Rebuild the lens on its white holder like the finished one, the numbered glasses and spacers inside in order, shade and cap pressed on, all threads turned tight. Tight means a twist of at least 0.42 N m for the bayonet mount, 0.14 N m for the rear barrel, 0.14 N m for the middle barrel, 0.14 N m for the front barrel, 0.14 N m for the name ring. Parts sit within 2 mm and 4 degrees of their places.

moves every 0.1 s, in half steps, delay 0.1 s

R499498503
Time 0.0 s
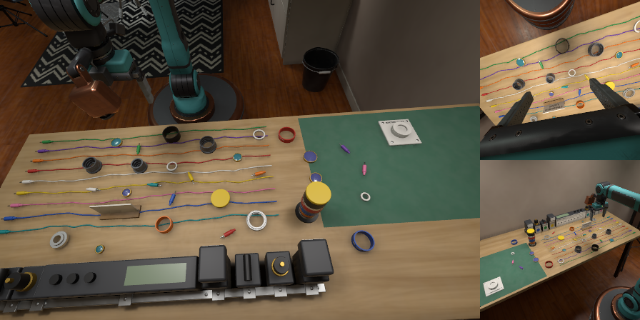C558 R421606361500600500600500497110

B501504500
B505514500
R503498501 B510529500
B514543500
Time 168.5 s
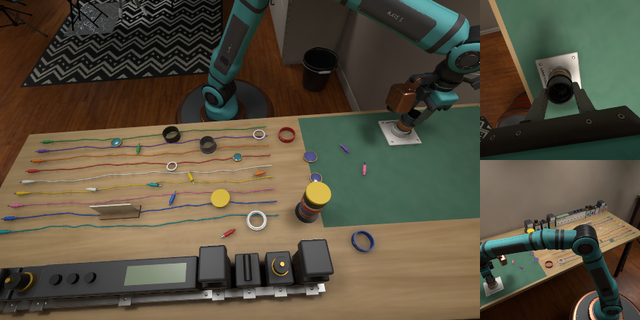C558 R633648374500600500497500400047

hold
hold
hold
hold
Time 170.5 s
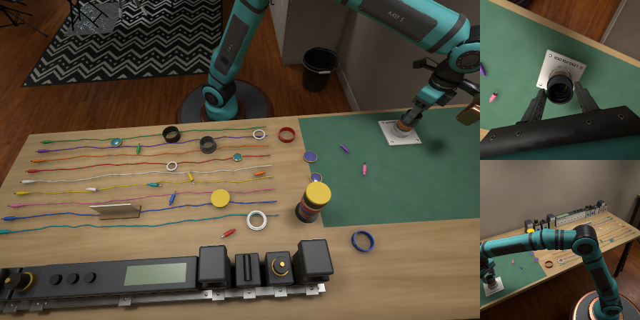C558 R633648374499600500574501568055

R498496501502340499500
R498496501501340497500
R498496501501342497500
R498496501500342500500
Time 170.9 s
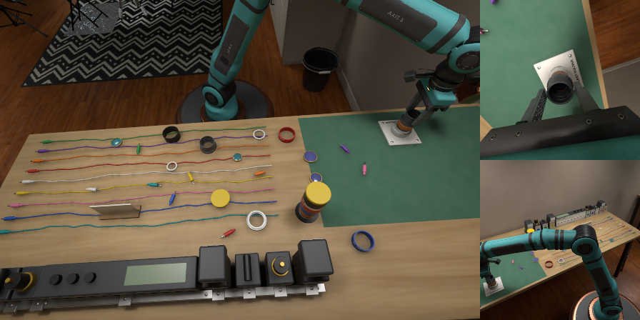C558 R633648374500600500499500600055

R499496503500342500500
R499498503500340500500
R499498503500340500500
R496498502500340500500
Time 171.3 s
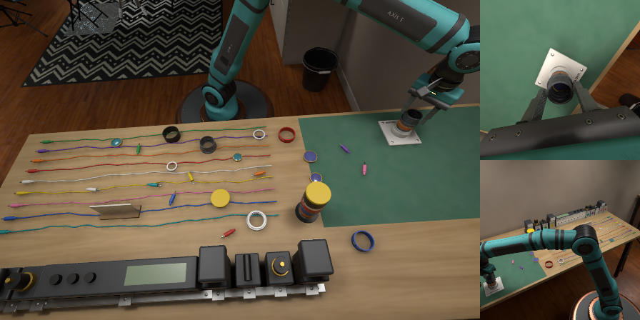C558 R633648374500600500425500566055

R498496501500340500500
R498496501500340500500
R498496501500342500500
R499498503500348500500
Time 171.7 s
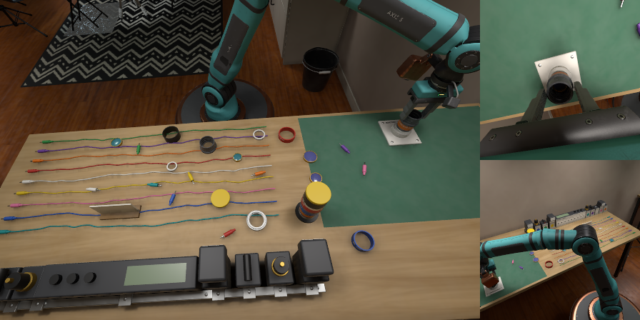C558 R633648374500600500401500488055

R499496503500388500500
R499496503500432500500
hold
hold
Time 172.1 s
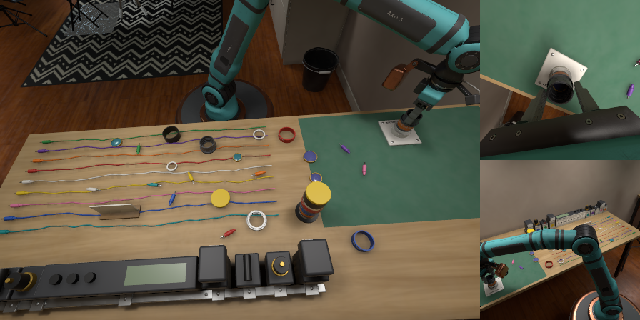C558 R633648374500600500429500430054

hold
hold
R496498502500548500488
R496498502500594500500
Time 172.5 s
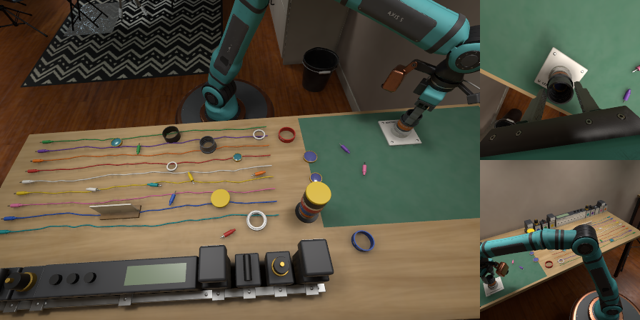C558 R633648374500600500432500426054

R498498501500634500500
R498498501500650500500
R498498501500656500500
R498498501500658500500
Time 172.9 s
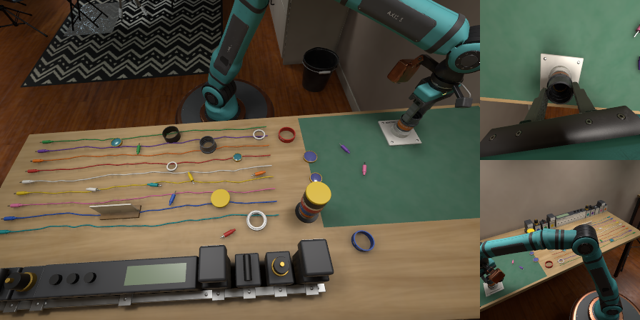C558 R633648374500600500404500473046

R498498501500660500500
R498498501500660500500
R496498502500660500500
R496498502500660500500
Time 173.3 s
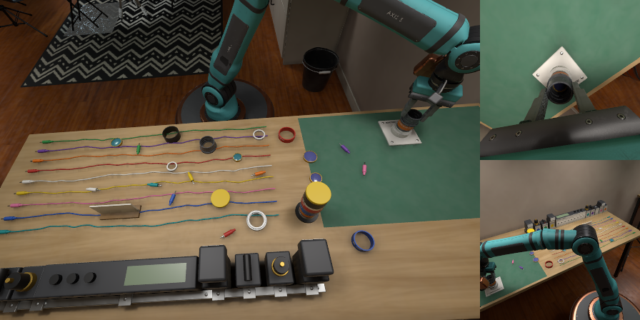C558 R633648374500600500415500553046

R498498501500660500500
R498498501501660502500
R498498501501658502500
R499498503500658500500
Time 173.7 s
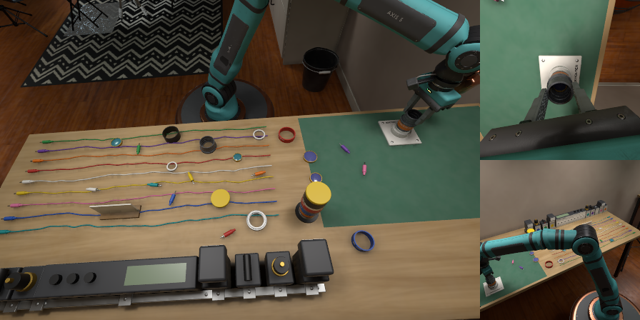C558 R633648374500600500483500599046

R499498503500658500500
R498498501500660500500
R498498501500660500500
R498498501500660500500
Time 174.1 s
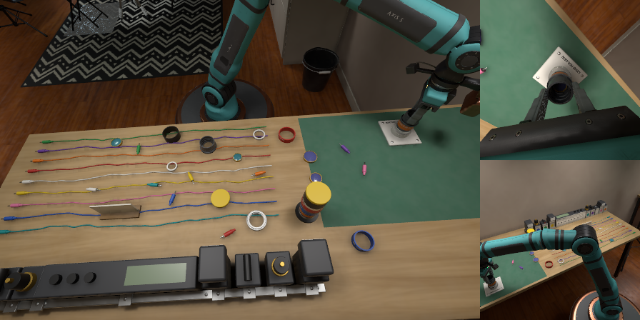C558 R633648374500600500562500579046

R498498501498660501500
R498498501498660501500
R498498501498660501500
R498498501500660500500
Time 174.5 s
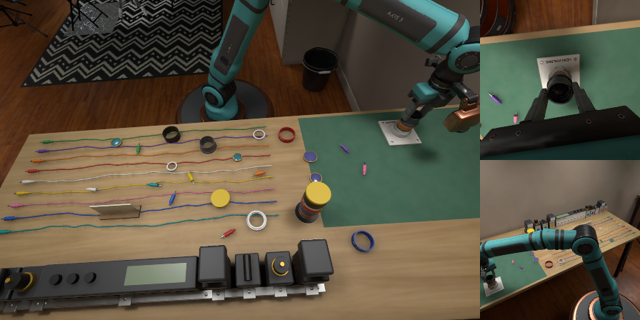C558 R633649374500600500600500507046

R498498501500658500500
R498498501500658500500
R498498501499658503500
R498498501501660502500
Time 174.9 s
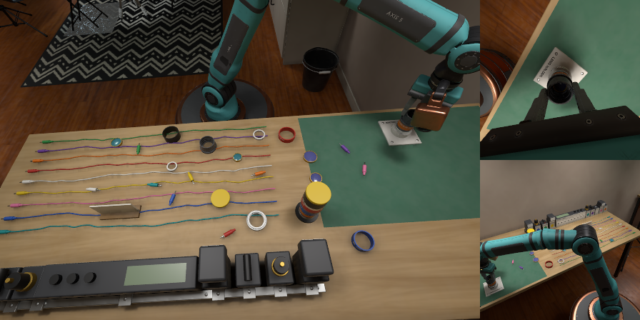C558 R633649374501600500564500423046

R498498501501660502500
R496498502500652500500
R496498502500614500500
hold
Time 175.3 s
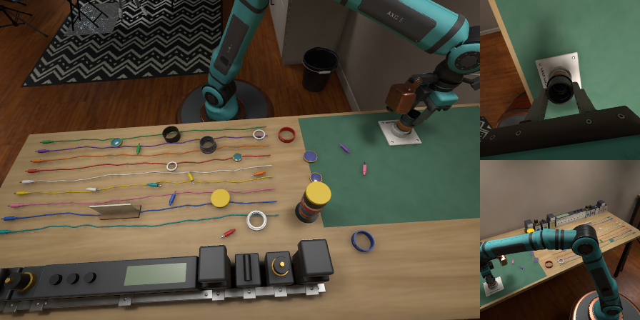C558 R633649374500600500497500400046

hold
hold
hold
hold
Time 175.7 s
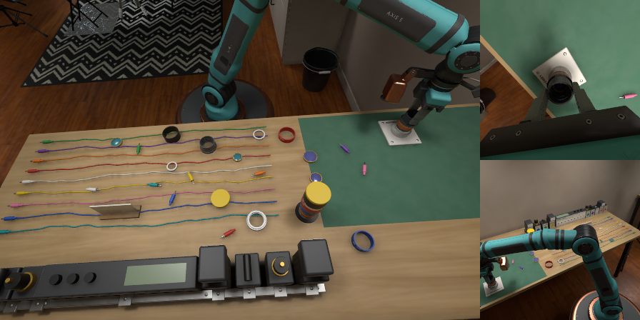C558 R633649374501600500468500405046

R498496501501460502510
R498496501501418502508
R498496501500382500500
R499498503500366500500
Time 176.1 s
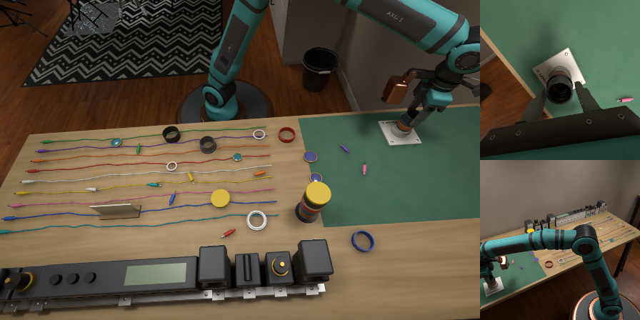C558 R633649374500600500481500402055

R497496504499362498500
R497496504499360498500
R499496503499360498500
R498496501500360500500
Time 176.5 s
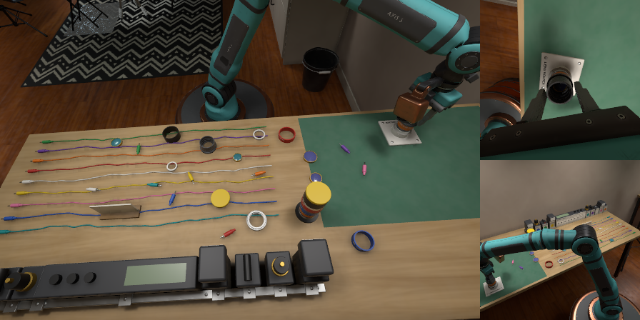C558 R633649374500600500550500413054

R498498501500360500500
R498498501500360500500
R498496501499360498500
R499496503499360498500
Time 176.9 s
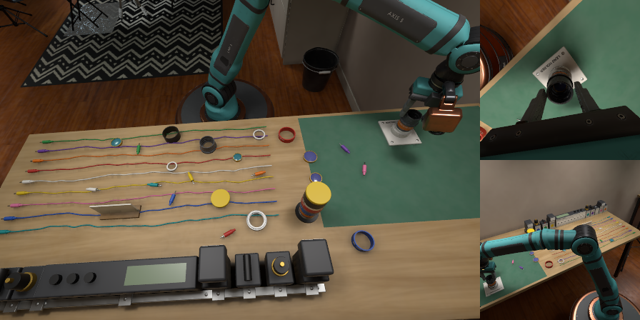C558 R633649374500600500595501469054

R499496503499360498500
R497496504499366498500
R498498501500400500500
R496496502500440500500
